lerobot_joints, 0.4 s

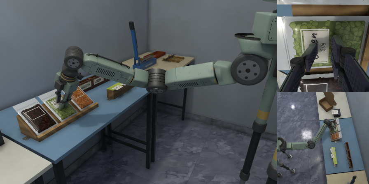R joints 13 68 -50 69 29 -94 -45, 963 111 86, 48 -10 -87, -85 18 -49, 27. Torso joints 576. Base. Camera 377 769 484, 29 -87 -40, -95 -32 0
{"j1.pos": 13.3, "j2.pos": 68.0, "j3.pos": -50.2, "j4.pos": 68.7, "j5.pos": 29.3, "j6.pos": -94.4, "j7.pos": -45.2, "grip.pos": 22, "t1.pos": 575.6, "forward.pos": 0.0, "left.pos": 0.0, "turn_left.pos": 0.0}

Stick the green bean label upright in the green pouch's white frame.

{"j1.pos": 12.5, "j2.pos": 68.7, "j3.pos": -49.6, "j4.pos": 66.1, "j5.pos": 30.9, "j6.pos": -95.3, "j7.pos": -46.2, "grip.pos": 23, "t1.pos": 575.2, "forward.pos": -0.1, "left.pos": -0.1, "turn_left.pos": 0.0}
